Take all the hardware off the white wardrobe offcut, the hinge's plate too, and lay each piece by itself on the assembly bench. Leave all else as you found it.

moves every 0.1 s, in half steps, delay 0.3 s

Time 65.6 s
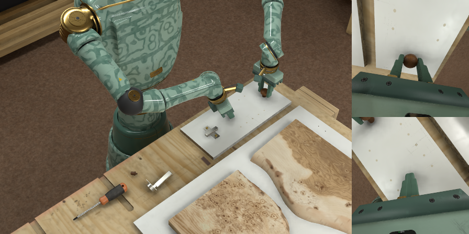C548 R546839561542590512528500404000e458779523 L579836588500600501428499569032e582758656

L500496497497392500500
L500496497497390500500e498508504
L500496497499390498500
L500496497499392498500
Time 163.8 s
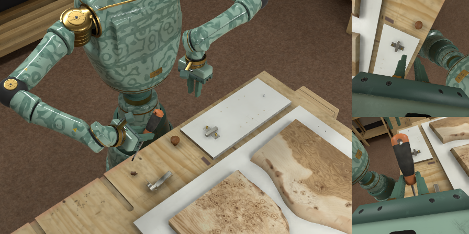C548 R470802507564556552562501422026e372753509 L509796548497600492422503563021e562734601

R417522420475502532500 L512536506485468504500
R416522418475502532500 L512536506488468504500
R423526423476500531500e503490498 L512534506488468504500
R433538433476500531500e508492494 L511534507487468503500
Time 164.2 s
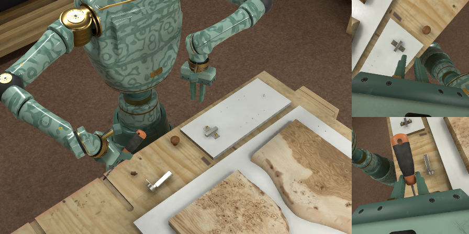C548 R453806489550577539561501421026e369749511 L512805549497598481409505540021e567742606

R448558449475502532500 L513536507485468504500
R468582469475502532500 L513536507485466504500
R485596487478502527500 L513534507485466504500
R494598495485500517500 L513536507488468504500
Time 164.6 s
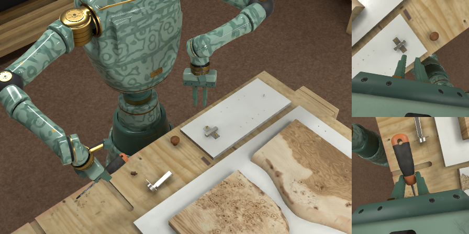C548 R439812475533591526561501420026e370748510 L514811550500596473402505519021e570750610

R498586497493500508500 L514536505488468504500
R499570498497500502500 L514534505485468504500
R498546501 L511526507490474503500e500518510
R500520503 L505512506496488501500e500502503
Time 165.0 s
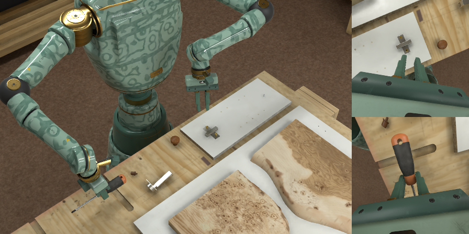C548 R434835471514598511560500420026e374752508 L518820552506593463401502490021e571758615

Le499498498
hold
L500500500500500500500
R500498500500500500524
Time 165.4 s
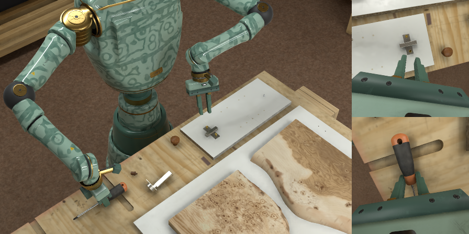C548 R434843471514598510559500420026e377755507 L520825552510591459403500475021e571763617

hold
hold
hold
R500476500 L502516493
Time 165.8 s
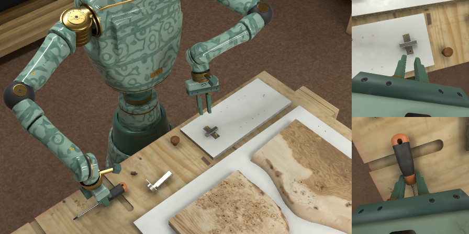C548 R434843471514598510560500420041e377755507 L520825552510591459403500475021e571763617

R501432502 L506548478500498500500e488510484
R500402503 L508562471e484514479
R498396501 L509552475499500498500
R500418500 L505534486
